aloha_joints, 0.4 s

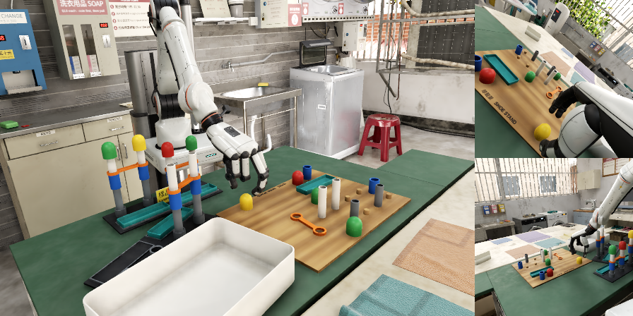R joints 9 13 119 53 26 -90, 633 6 902, 5 2 -100, 92 38 5, 64, tips 21 23 177, 34 109 178, 9 109 178, -15 57 94, -30 55 84. Torso joints 478. Base. Camera 1417 -451 1317, -82 46 -34, 50 86 -6
[0.156, 0.233, 2.077, 0.933, 0.457, -1.566, 0.47, 0.021, 0.023, 0.177, 0.034, 0.109, 0.178, 0.009, 0.109, 0.178, -0.015, 0.057, 0.094, -0.030, 0.055, 0.084, 0.478, 0.000, 0.000, 0.000]

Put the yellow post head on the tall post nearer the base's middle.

[0.166, 0.245, 2.076, 0.965, 0.471, -1.621, 0.47, 0.021, 0.023, 0.177, 0.034, 0.108, 0.178, 0.009, 0.109, 0.178, -0.015, 0.057, 0.094, -0.030, 0.055, 0.084, 0.478, 0.000, 0.000, 0.000]
